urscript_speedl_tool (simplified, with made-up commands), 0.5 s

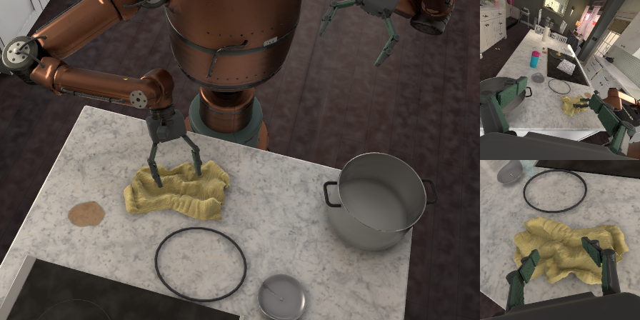R -102 1260 682, 21 80 -56, -94 0 -35, 101. L 307 885 828, -47 36 -80, -88 -15 45, 138. Camera 1317, 5 86 51, 100 -6 0

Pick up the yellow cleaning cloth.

right: speedl(in_tool([-0.024, 0.001, 0.047, 0.00, 0.00, 0.00]), a=5)
right: rq_move(69)
left: speedl(in_tool([0.000, 0.000, 0.000, 0.00, 0.00, 0.00]), a=5)
left: rq_move(0)
